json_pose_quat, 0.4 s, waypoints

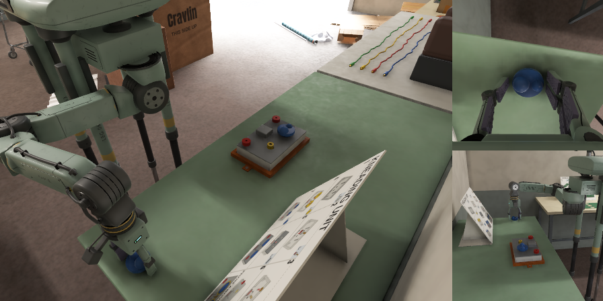R 565 -309 20, 0 0 -100, -99 -14 0, 70. Base. Camera 943 -399 622, -52 54 -66, 74 67 -3
{"arm": {"position": [0.565, -0.309, 0.020], "rotation": [0.001, -0.755, 0.656, 0.001], "gripper": 0.070}, "base": [0.000, 0.000, 0.000]}

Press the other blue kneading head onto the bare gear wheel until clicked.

{"arm": {"position": [0.565, -0.309, 0.019], "gripper": 0.046}}
